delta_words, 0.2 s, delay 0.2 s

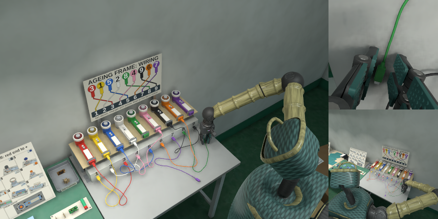R 294 1436 1256, 0 100 0, -98 0 -21, 26. Camera 1464, 1 68 73, 100 -2 0

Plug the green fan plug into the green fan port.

R right 1 down 8 away 1 tipaway 0
